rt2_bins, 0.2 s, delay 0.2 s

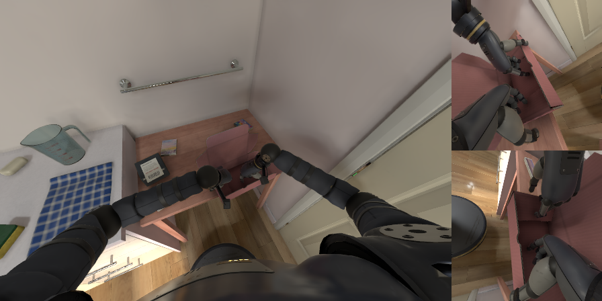R 424 -194 33, -12 -30 -95, 37 87 -32, 63, tips 16 -8 123, 16 95 126, 6 43 75, -10 41 66, -21 39 60. L 417 -32 60, 15 31 -94, -46 86 21, 37, tips 15 -11 124, 15 -83 125, 6 -43 74, -10 -40 66, -22 -39 60. Base. Head -10 52. Camera 120 -13 691, 61 -11 -79, -17 -98 0

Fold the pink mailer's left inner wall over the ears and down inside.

0 128 128 128 128 128 128 81 128 128 128 128 128 128 128 128 128 128 128 128 128 128 128 128 132 125 137 129 114 161 128 128 128 128 128 128 128 128 128 128 128 128 128 128 128 128 128 128 128 128
